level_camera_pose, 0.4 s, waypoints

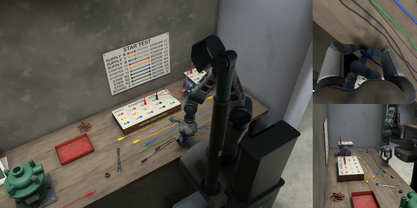R 93 1198 996, -9 99 -7, 88 11 46, 0, tips 0 -37 158, 22 0 159, 0 -23 98, -5 0 151. Base. Camera 2006, -4 67 74, 100 7 0
R523799499491599493588511546000t500500500i500500500m500500500r500500500 B500500500

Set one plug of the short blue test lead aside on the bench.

R522805495490599491579513560000i493500497m500499500r505500498
